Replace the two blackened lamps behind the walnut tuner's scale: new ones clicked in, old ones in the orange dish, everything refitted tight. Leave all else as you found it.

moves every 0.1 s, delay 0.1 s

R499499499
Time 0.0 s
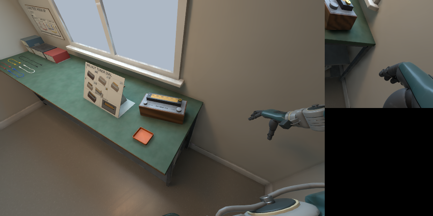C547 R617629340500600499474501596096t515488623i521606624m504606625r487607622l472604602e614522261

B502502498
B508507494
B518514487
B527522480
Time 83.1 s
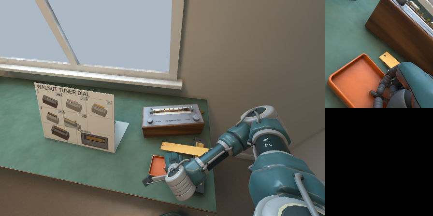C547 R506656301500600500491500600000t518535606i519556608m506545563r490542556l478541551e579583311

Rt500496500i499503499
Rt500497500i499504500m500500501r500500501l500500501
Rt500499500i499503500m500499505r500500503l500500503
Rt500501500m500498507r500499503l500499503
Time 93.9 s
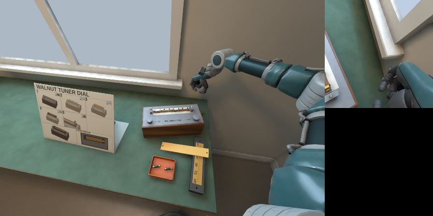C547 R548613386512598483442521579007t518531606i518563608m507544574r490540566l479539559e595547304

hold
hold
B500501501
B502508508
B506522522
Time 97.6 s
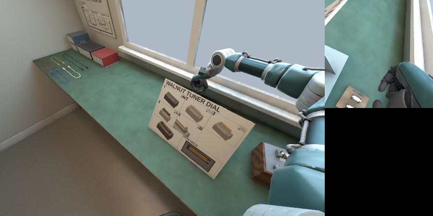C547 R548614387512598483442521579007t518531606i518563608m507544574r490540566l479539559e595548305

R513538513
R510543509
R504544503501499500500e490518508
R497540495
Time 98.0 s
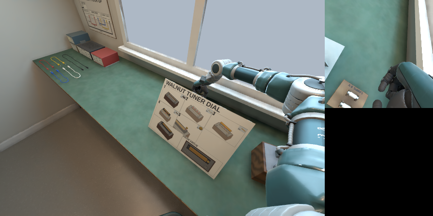C547 R553629392512598483442521579007t518531606i518563608m507544574r490540566l479539559e591555308

R492533490
R489524487
R490515488
R493506492
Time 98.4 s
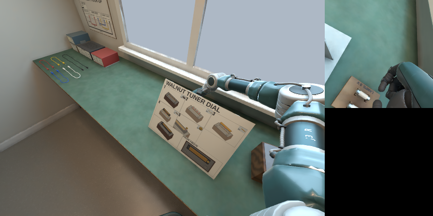C547 R551644389513598483442521578007t518531606i518563608m507544574r490540566l479539559e590560309

hold
R499499498
hold
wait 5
R499506498
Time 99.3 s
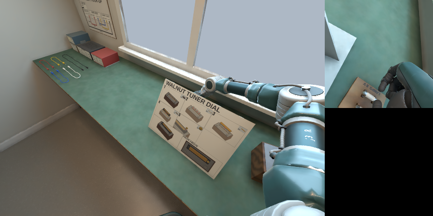C547 R550645388512598484442521578007t518531606i518563608m507544574r490540566l479539559e590560309

R498513498
R498518498
R498517499t500502500i500497500
R499514499t500505500i500495500
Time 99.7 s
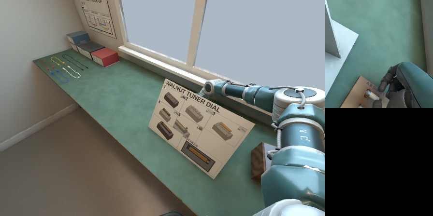C547 R550651388512598483442521578007t518531606i518563608m507544574r490540566l479539559e589562309

R499509499
Ri500495500
Ri501495500
Rt500501500i501495500
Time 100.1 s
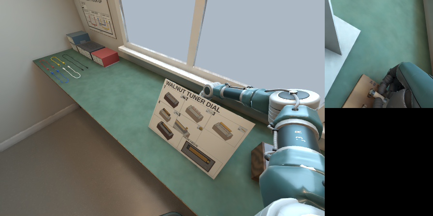C547 R550654388512598483442521578000t518536606i518557608m507544574r490540566l479539559e588565310

R499499498t500498499i500499499
Rt500501498i500498498m500500499r500500499l500500499
R499497498t501504497i501496497m500500497r500500497l500500497
R499494499t501505497l501500497
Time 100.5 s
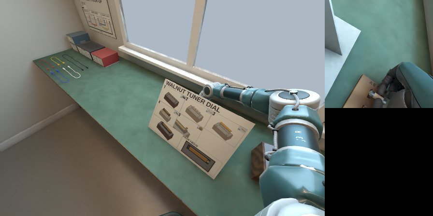C547 R550654388512598483441521578000t518535606i519556607m507544574r490540566l479539559e588565310

R503486499500501500500t501507497i501494497m500500497r500500497
R509478498500502500500m500500497r500500497l501501498e508488495
R519469496501503500500m500500497l501501498
R528462495501504501500m500500497r500500497l500500498
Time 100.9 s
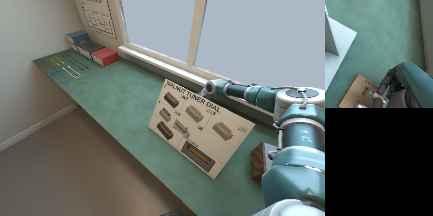C547 R552648387512598483443521579000t518535606i519556608m507544570r490540562l479540555e590562309

R536461490501506501500m500500497l500500498
R539465483502508501500m500500497r500501497l500500498
R540470474502510501500
R540473468502511501500m500500497r500501498l500501498
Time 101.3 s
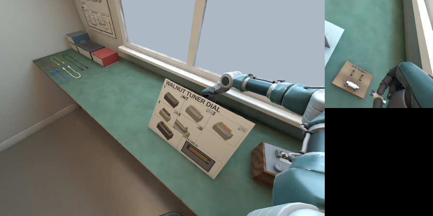C547 R566634383509598485450517585000t518535606i519556608m507544566r490541559l479540553e601556299

R540476466502512501500
R540477465503512501500m500501498r500501498
R540477465503512501500
R540477464502512501500
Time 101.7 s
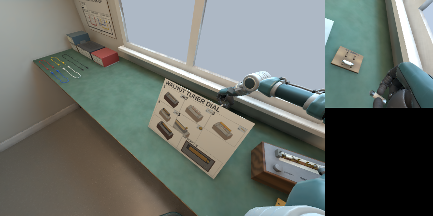C547 R583624370505599488465513593000t518535606i519556608m507544563r490542557l478541551e613554280

R538480462502513501500
R536485459502514501500e512509447
R534490455502515500500e509512446
R532493452502515500500e506512442
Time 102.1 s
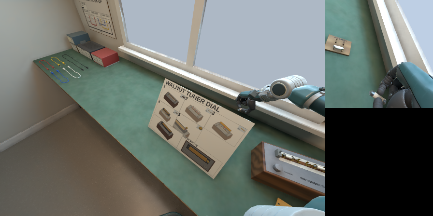C547 R598617355502600491483509598000t518535606i519556608m507545563r490542556l478541551e621556259

R531495451502515500500e502510442
R531496451502515500500e498509443
R530495452502515500500e494509445
R530495451502516500500e490508446
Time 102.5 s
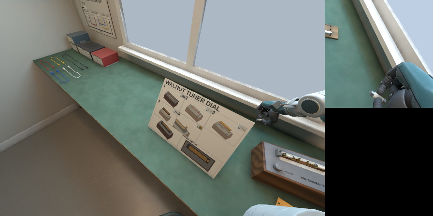C547 R611614337500600494504506600000t518535606i519556608m507545563r490542556l478541551e622560236

R530495451502516500500e487507449
R530496452502515500500e484507450
R529502454502513500500e483505457
R527508459501512499500e483506463
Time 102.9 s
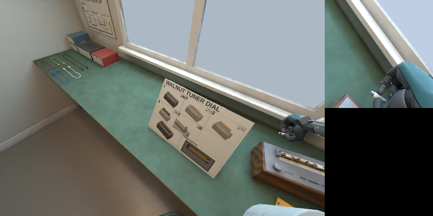C547 R623613318499600498525502597000t518535606i519556608m507545563r490542556l478541551e617564215

R524516462501510499500
R522520466501509500500
R519521470500507500500
R514516477500505499500
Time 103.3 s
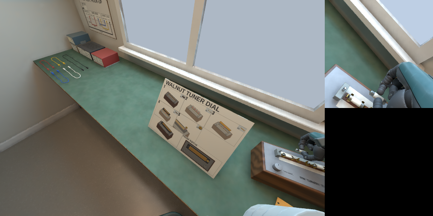C547 R634620303499600500538500592000t518535606i519556608m507545563r490542556l478541551e609566200

R508511486500503499500e493506491
R503504494
R500501499
hold
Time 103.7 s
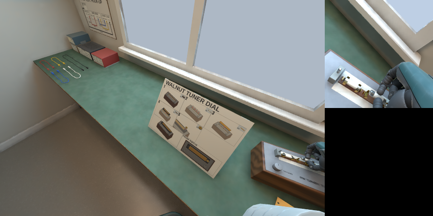C547 R637623297500600500542500591000t518535606i519556608m507545563r490542556l478541551e606568196

hold
hold
hold
R498500503
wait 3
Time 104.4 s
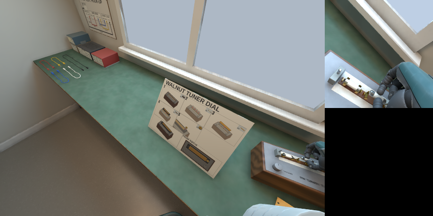C547 R637624298500600500542500591000t518535606i519556608m507545563r490542556l478541551e606568196

R499505501
R500510501500499500500t500508497i501493497r500501500l500501500e503496503
R500512501i501493496e504492504
R500510501t501508496i502492496e504490503
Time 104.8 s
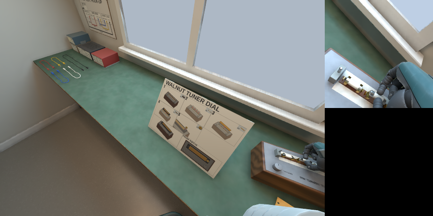C547 R637626298500600500541500591000t518535606i519556608m507545563r490542556l478542551e607567196

R499509501e504492504
R498510501e504493504
R498511500e504494505
R498513500e504494505
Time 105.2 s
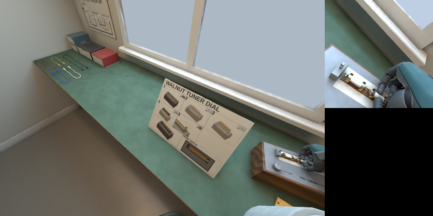C547 R637629299500600500541500591000t518536605i520555607m507545563r490543556l478542551e608564198

hold
R499511500
hold
hold
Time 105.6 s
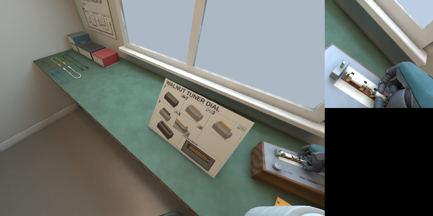C547 R638630299500600501541499591000t518536603i520555605m507545563r490543556l478542551e610562199

hold
R499499501
R499492501
R498492501
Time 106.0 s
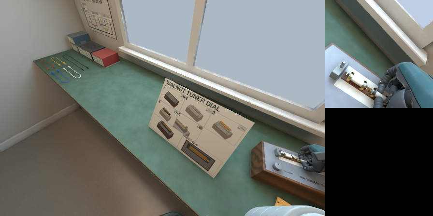C547 R638630299500600500541500591000t518536604i520555607m507545563r490543556l478542551e609561199

hold
hold
Rt500509496i500492495
hold
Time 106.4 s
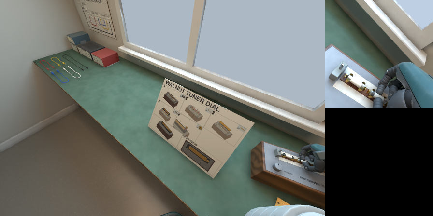C547 R637629298500600500541500591000t518536606i520555608m507545563r490543556l478542551e608560198

hold
R499500500
Rt501505497i501495497
Rt500499500i500499500
Ri500501500
Rt500498500i500502500
Rt500498500i500503500
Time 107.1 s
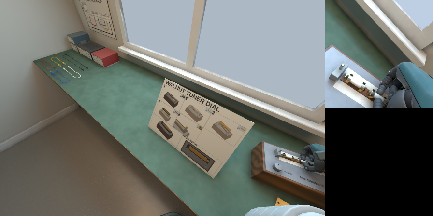C547 R637629298500600500541500591001t517534607i518556609m507545563r490543556l478542551e609560198

Rt500497500i500503500
Rt500494501i499508499m500499504r500499502l501498502
Rt500497500m500498507r500498506l500499503
Ri499504499m500498507r500499505l501498506
